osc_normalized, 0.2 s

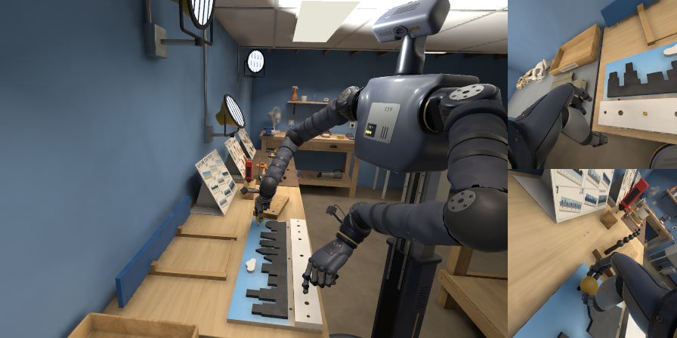R 370 -403 55, -1 0 -100, -10 -99 0, 33, tips 15 21 124, 24 68 125, 6 70 125, -10 42 56, -22 42 51. L 361 158 123, 0 0 -100, -98 -17 0, 52, tips 15 -1 125, 15 -92 126, 6 -44 74, -10 -40 66, -22 -39 60. Base. Camera 704 700 614, -25 -93 -27, -97 25 4

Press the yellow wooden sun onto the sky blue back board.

[0.038, 0.022, -0.066, 0.000, 0.000, 0.000, 0.63, 0.000, 0.000, 0.000, 0.000, 0.000, 0.000, 0.000, 0.000, 0.000, 0.000, 0.000, 0.000, 0.000, 0.000, 0.000, 0.000, 0.000, 0.000, 0.000, 0.000, 0.000, -0.06, 0.000, 0.000, 0.000, 0.000, 0.000, 0.000, 0.000, 0.000, 0.000, 0.000, 0.000, 0.000, 0.000, 0.000, 0.000, 0.000, 0.000, 0.000]
